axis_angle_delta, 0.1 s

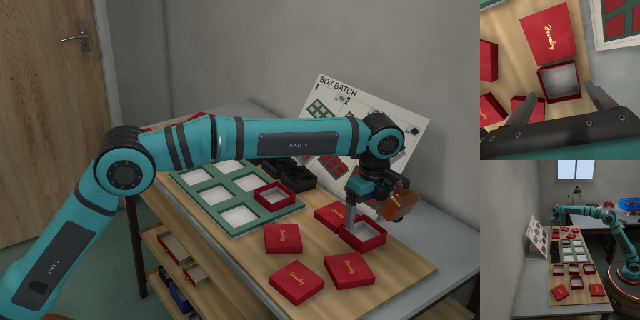R 950 -175 85, -1 1 -100, 98 18 -1, 93. Camera 348 -932 780, 30 81 -50, 94 -34 0

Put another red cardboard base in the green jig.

position: 0.1 0.0 -0.4; rotation: -0.77 -0.64 0.01 0.2
